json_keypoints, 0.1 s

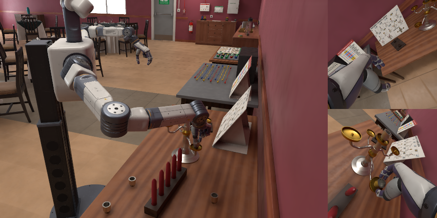R 574 -359 178, 0 0 -100, 53 85 0, 36, tips 14 21 124, 24 72 125, 6 72 125, -10 40 65, -21 40 59. L 429 400 373, 0 0 -100, -91 42 0, 55, tips 15 -12 125, 24 -82 125, 6 -82 126, -10 -40 66, -21 -39 59. Base. Camera 223 -1291 769, 19 90 -40, 98 -20 2
{"right": {"points": [574.3, -358.2, 297.9, 559.6, -382.6, 177.9, 589.2, -334.8, 177.8], "thumb": [14.5, 21.2, 124.5], "index": [23.6, 72.5, 125.5], "middle": [5.9, 72.2, 124.9], "ring": [-9.7, 40.2, 65.1], "little": [-21.2, 39.7, 58.9]}, "left": {"points": [429.4, 399.5, 493.1, 395.3, 415.7, 373.2, 463.5, 383.7, 373.1], "thumb": [14.7, -12.1, 124.7], "index": [24.1, -82.2, 125.4], "middle": [6.4, -82.4, 125.6], "ring": [-10.2, -40.4, 66.0], "little": [-21.2, -39.4, 59.2]}, "base": [0.0, 0.0, 0.000]}

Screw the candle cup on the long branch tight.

{"right": {"points": [574.2, -358.3, 296.9, 571.8, -386.6, 176.9, 577.0, -330.8, 176.8], "thumb": [14.6, 21.3, 124.5], "middle": [5.9, 72.1, 124.9], "ring": [-9.8, 39.9, 65.4], "little": [-21.2, 38.7, 59.9]}, "left": {"points": [429.2, 399.5, 493.1, 395.2, 415.6, 373.1, 463.4, 383.6, 373.1], "thumb": [14.6, -12.1, 124.8], "ring": [-10.3, -40.3, 66.0], "little": [-21.6, -39.4, 58.5]}}
